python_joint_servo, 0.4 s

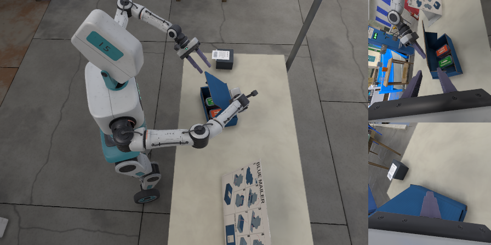R joints 87 16 -101 49 123 -52 19, 660 -12 930, 19 57 -80, 10 -82 -56, 0. L joints 117 65 -123 114 109 -27 -73, 531 163 1045, 49 -62 -62, -75 7 -66, 50. Torso joints 386. Base. Camera 194 -774 2208, 10 47 -87, 96 -26 -3
right.servo_j([1.516, 0.271, -1.755, 0.858, 2.147, -0.914, 0.339])
right.gripper.move(0.000)
left.servo_j([2.038, 1.142, -2.150, 1.991, 1.905, -0.467, -1.268])
left.gripper.move(0.050)
torso.move(0.386)
base.move(0.000, 0.000, 0.000)

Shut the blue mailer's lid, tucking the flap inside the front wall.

right.servo_j([1.484, 0.267, -1.757, 0.849, 2.143, -0.890, 0.321])
right.gripper.move(0.003)
left.servo_j([2.009, 0.935, -2.110, 2.055, 1.485, -0.411, -0.697])
